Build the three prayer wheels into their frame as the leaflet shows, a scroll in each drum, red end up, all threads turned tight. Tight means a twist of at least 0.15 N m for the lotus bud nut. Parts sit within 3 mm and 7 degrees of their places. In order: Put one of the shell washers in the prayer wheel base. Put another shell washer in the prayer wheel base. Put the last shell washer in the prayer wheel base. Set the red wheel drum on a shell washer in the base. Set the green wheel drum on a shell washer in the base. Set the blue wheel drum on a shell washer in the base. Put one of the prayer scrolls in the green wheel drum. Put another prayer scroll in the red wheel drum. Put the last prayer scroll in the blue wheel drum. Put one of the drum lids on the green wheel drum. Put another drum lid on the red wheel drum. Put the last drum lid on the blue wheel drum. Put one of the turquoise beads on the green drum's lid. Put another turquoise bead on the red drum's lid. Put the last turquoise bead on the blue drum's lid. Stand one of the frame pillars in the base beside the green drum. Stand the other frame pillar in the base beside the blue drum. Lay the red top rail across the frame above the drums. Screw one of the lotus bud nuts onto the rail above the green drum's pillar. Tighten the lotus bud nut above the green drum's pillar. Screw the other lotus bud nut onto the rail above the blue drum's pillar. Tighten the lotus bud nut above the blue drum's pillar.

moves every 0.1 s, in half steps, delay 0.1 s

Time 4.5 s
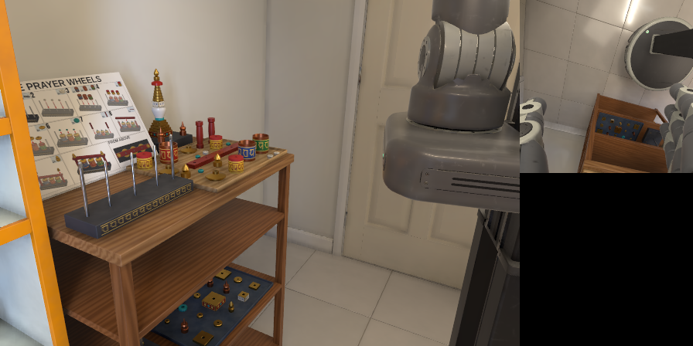C519 R628535524500600500471500404152t500408676i530590678m500590678r470590678e590416448

hold
B502500496
B507500486
B513500472
B520499459
R500500500 B525499447
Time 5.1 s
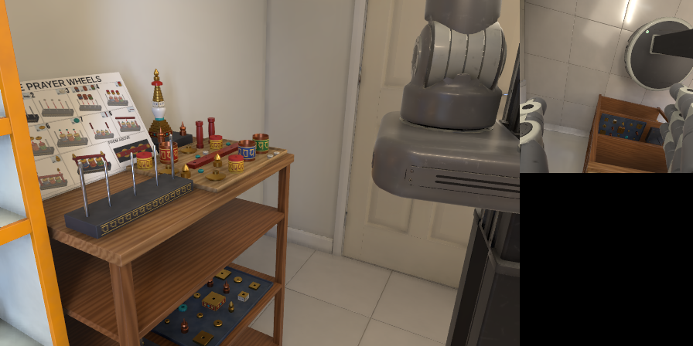C519 R632535523500600500463500407152t500408676i530590678m500590678r470590678e588416451

B530498439
B533498432
R500500500 B535498429
B535498428
R503500499 B534498429
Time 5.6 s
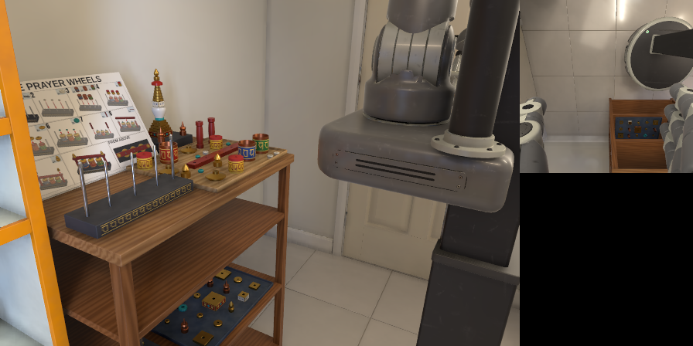C519 R643535518500600500441500419152t500408676i530590678m500590678r470590678e582416459

B532498433
B528498441
B523499452
R500500500 B518499464
B512499476
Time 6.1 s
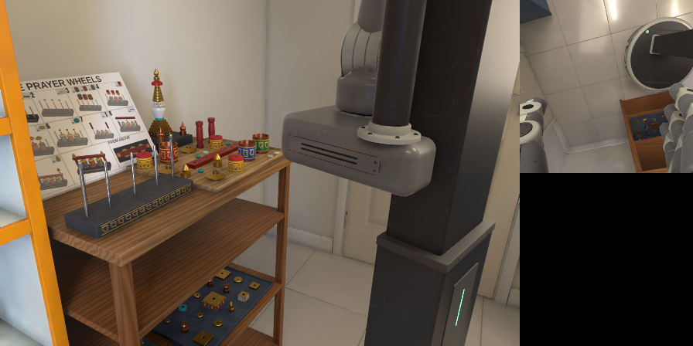C519 R651535511500600500425500434152t500408676i530590678m500590678r470590678e579416466

B505499490
R498500499
hold
hold
hold
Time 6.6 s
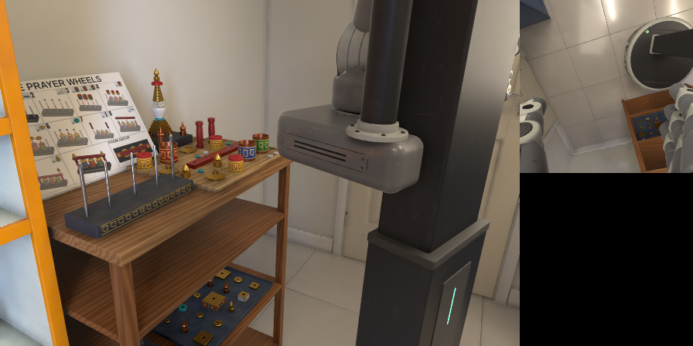C519 R651536510500600500424500435152t500408676i530590678m500590678r470590678e578416467

hold
hold
Ri500502499r500502499 B500500500
Ri500510495r500510495
Ri500520490r500520490
Ri500523487r500523487
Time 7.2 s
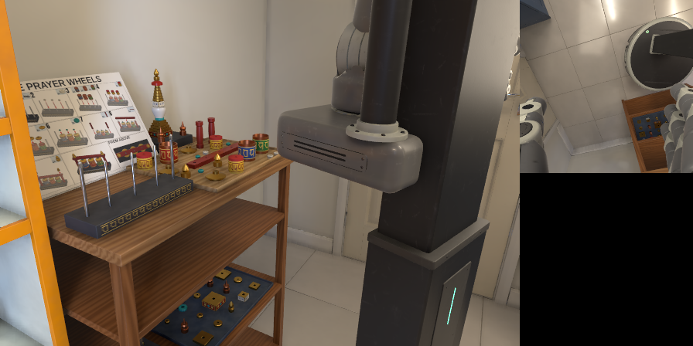C519 R651536511500600500424500435152t500408676i530593677m500590678r470593677e578416467

Ri500524484r500524484
hold
Ri500510492r500510492
hold
hold
